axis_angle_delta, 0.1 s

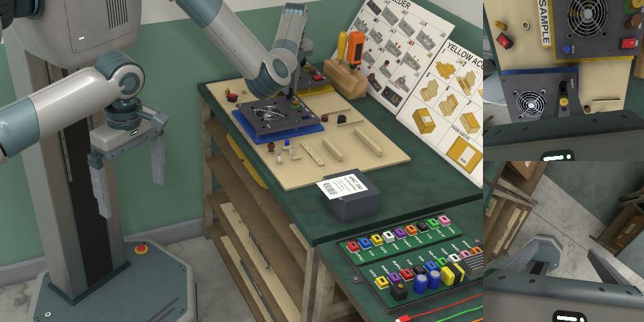R 468 -232 300, 0 0 -100, 0 -100 0, 128. L 213 661 89, 0 0 -100, 38 92 0, 19. Base. Camera 1230 -819 1027, -52 63 -57, 77 64 1

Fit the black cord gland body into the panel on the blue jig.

right position: 0.0 0.0 0.0; rotation: 0.26 -0.96 -0.10 0.1
left position: -0.2 -0.1 -0.4; rotation: 0.62 0.71 0.32 0.1; gripper: 0.0
base: 0.0 0.0 0.0
